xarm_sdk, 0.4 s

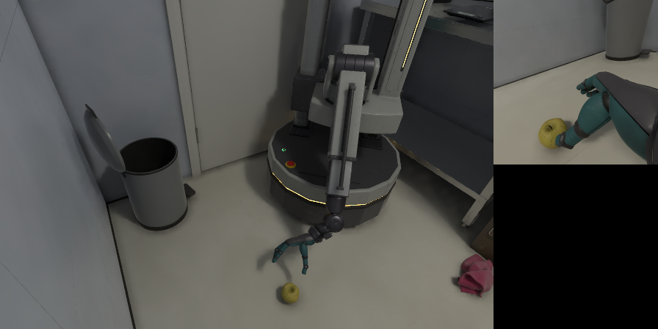R 595 -85 110, 76 -9 -65, -4 -100 9, 93, tips 15 -10 122, 21 104 119, 4 105 123, -13 106 119, -29 101 99. Camera 1228 -55 1095, -74 -23 -64, -30 96 0
arm.set_servo_cartesian([595.4, -85.3, 110.0, 171.9, -49.0, 3.9])
arm.set_gripper_position(850)
arm.move_thumb(15.1, -10.0, 122.0)
arm.move_index(20.8, 103.9, 118.9)
arm.move_middle(3.9, 104.9, 122.8)
arm.move_ring(-12.6, 105.7, 119.3)
arm.move_little(-28.6, 101.4, 98.5)

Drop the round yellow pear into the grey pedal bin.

arm.set_servo_cartesian([600.8, -58.5, 92.9, 175.3, -48.0, 0.9])
arm.move_thumb(15.2, -9.6, 121.9)
arm.move_index(20.8, 104.0, 118.8)
arm.move_middle(3.9, 105.1, 122.7)
arm.move_ring(-12.6, 105.4, 118.9)
arm.move_little(-28.6, 101.2, 98.7)
